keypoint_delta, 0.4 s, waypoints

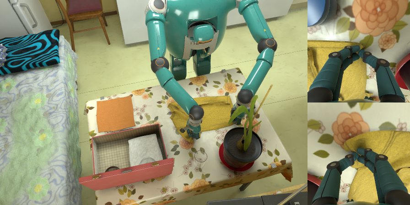R 148 1272 612, -1 100 0, -51 0 86, 0, tips 0 -8 145, 12 4 147, -12 3 146. L 395 1272 694, 0 100 -2, 10 -2 -99, 0, tips 0 7 146, 12 -5 146, -12 -4 146. Base. Camera 1290, -4 84 55, 100 5 0

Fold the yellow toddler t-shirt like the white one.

R500490499500501499500500500t500530480i500477486m500478487 L500493500t500469479i500524487m500524487 B500500500
